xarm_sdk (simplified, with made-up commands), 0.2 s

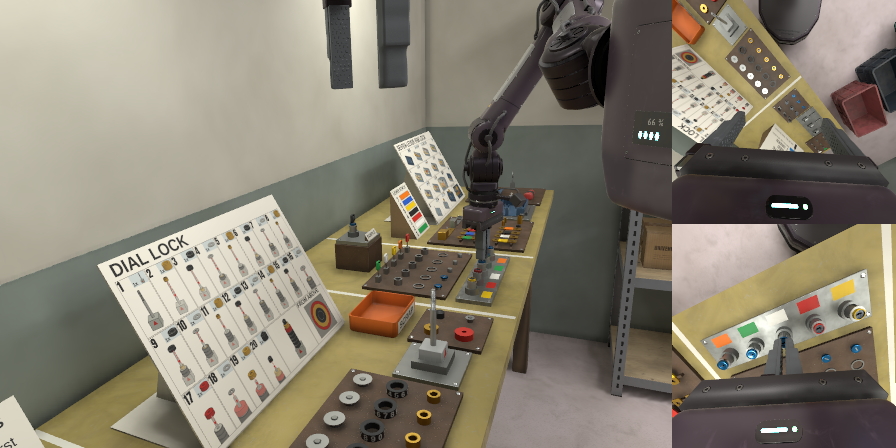R 15 -559 56, 0 0 -100, 88 48 0, 4. L 512 -6 476, 0 0 -100, 0 100 0, 110. Base. Camera 674 413 471, -28 -92 -27, -95 31 -6
right.set_servo_cartesian([15.2, -559.4, 56.2, -180.0, 0.0, 118.4])
right.set_gripper_position(33)
left.set_servo_cartesian([512.2, -5.6, 475.6, 179.9, -0.1, 180.0])
left.set_gripper_position(850)
base.move(0.0, 0.0, 0.0)

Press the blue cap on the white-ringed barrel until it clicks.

right.set_servo_cartesian([15.3, -559.3, 55.9, -180.1, 0.1, 118.4])
right.set_gripper_position(0)
left.set_servo_cartesian([512.1, -5.8, 475.6, 179.8, -0.1, 180.0])
base.move(0.0, -0.2, 0.0)
